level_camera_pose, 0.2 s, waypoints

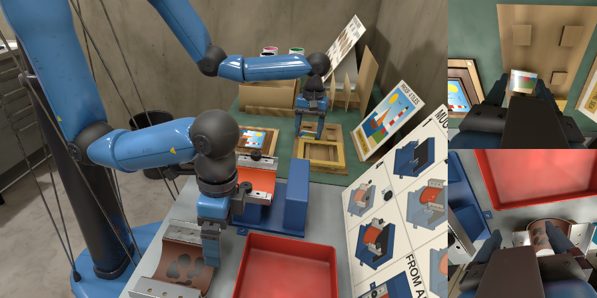R -19 445 404, 0 100 0, -22 0 -98, 94. L 268 490 893, 0 100 -1, 91 0 -41, 60. Base. Camera 521, -1 52 85, 100 3 0
R495611351500600500478500402094 L567622473500600499591500459060 B500500500

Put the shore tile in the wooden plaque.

L567623473499600500591500459048 B500501500
